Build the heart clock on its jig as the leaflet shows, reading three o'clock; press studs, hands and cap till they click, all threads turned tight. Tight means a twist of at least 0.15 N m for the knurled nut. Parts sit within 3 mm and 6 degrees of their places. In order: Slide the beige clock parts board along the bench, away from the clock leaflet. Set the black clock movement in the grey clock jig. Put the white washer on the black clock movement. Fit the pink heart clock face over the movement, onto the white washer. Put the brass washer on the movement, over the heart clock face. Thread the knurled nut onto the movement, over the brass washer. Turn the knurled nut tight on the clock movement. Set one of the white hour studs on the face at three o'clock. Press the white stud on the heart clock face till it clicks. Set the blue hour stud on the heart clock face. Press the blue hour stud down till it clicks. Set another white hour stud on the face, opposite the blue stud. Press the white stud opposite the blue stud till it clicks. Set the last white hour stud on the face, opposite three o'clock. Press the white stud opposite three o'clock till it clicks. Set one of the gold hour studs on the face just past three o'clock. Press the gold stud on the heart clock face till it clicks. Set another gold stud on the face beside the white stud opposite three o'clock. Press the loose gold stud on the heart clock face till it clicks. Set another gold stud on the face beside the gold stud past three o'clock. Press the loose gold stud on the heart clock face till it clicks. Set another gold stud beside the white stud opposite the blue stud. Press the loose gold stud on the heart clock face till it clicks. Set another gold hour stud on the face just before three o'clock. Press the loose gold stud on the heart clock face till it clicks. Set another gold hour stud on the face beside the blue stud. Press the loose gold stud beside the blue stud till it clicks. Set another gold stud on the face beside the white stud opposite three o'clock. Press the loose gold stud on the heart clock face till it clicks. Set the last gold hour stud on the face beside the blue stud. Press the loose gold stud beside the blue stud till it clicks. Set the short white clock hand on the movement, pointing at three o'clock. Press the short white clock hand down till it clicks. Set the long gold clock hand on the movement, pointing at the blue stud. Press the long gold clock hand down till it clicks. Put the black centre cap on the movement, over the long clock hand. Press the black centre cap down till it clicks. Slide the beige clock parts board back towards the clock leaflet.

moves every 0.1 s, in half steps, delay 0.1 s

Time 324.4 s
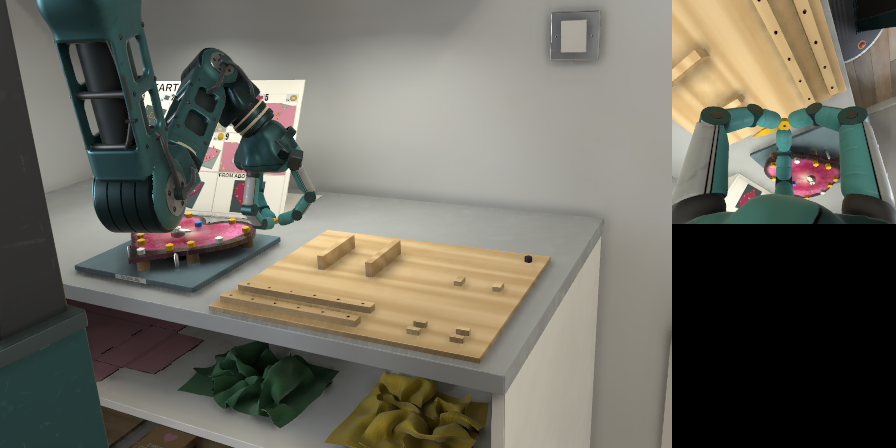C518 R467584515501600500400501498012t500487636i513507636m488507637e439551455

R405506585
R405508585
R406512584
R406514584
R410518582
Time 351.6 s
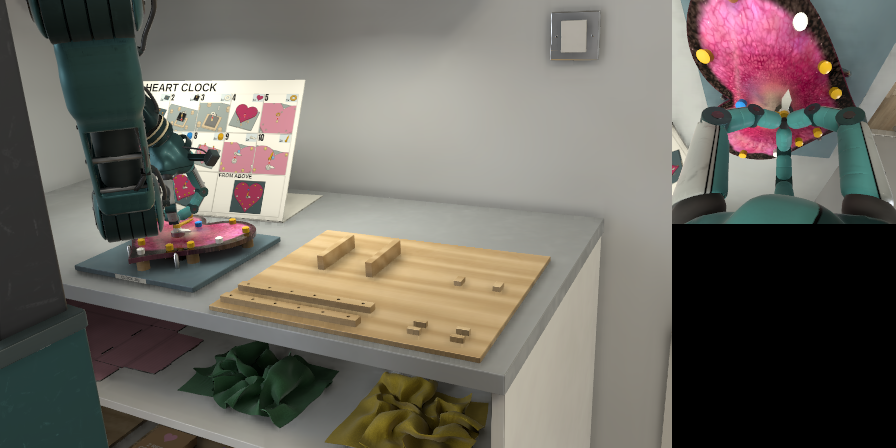C518 R421594556500600500422500437010t500487636i511507636m489507636e423565488

Ri499499500m500499500
Ri499499500m501499500
Ri499499500
Ri499498499
Ri499498499m501499499
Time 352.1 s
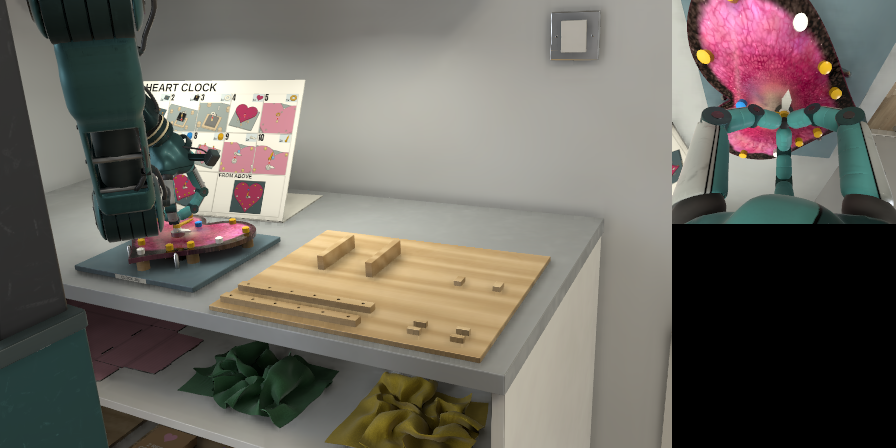C518 R421594556500600500422500437010t500487636i512507637m488507637e423565488

Ri499498499m501499499
Ri499498499m501499499
Ri499498499m501499499
Ri499498499m501499499
R500502500i499498499m501499499
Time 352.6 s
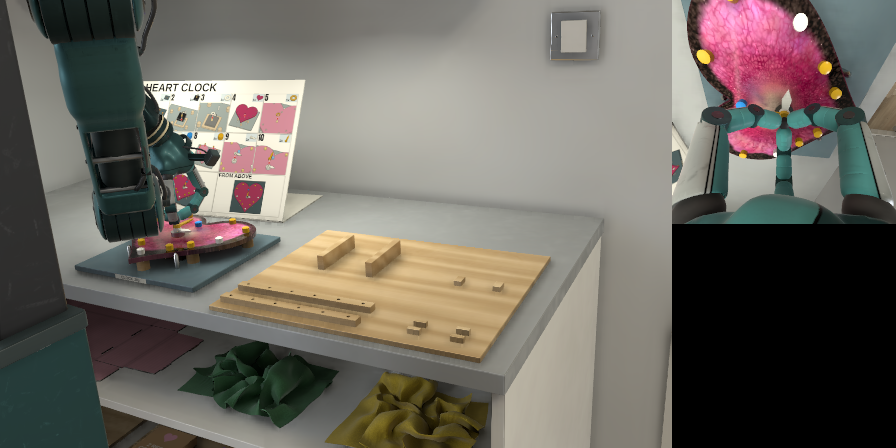C518 R421594556500600500422500437010t500487636i511507637m489507636e423565488

R500504500
R500506500
R500506500
hold
hold
